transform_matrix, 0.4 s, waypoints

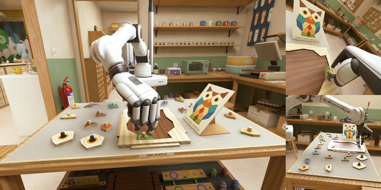R 750 -370 886, 1 1 -100, 90 43 1, 15, tips 21 39 177, 22 89 179, 9 63 95, -14 58 85, -31 57 77. Base. Camera 1107 -564 1119, -85 45 -27, 48 88 -1
matrix: -0.435 0.901 0.011 0.750 0.901 0.435 0.009 -0.370 0.003 0.014 -1.000 0.886; gripper: 0.015; thumb: 0.021 0.039 0.177; index: 0.022 0.089 0.179; middle: 0.009 0.063 0.095; ring: -0.014 0.058 0.085; little: -0.031 0.057 0.077
base: 0.000 0.000 0.000

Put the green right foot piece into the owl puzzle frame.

matrix: -0.180 0.984 0.016 0.739 0.984 0.180 0.002 -0.332 -0.001 0.016 -1.000 0.905; gripper: 0.025; thumb: 0.021 0.034 0.177; index: 0.021 0.099 0.179; middle: 0.009 0.062 0.104; ring: -0.014 0.055 0.091; little: -0.030 0.056 0.080
